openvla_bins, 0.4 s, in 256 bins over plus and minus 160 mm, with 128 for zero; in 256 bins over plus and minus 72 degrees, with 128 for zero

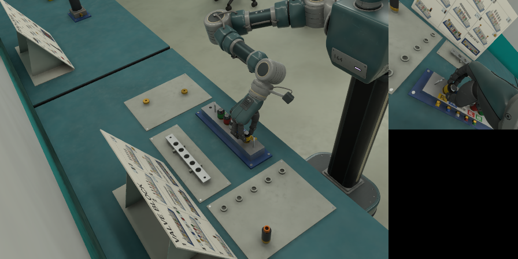R 171 16 1169, 11 69 71, -84 45 -31, 19, tips 15 28 125, 24 62 126, 6 63 125, -10 43 56, -22 42 51. Base. Camera 1733, -11 -70 -71

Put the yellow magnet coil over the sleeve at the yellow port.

128 129 129 128 128 128 12 128 128 128 128 128 128 128 128 128 128 128 128 128 128 128 128 128 128
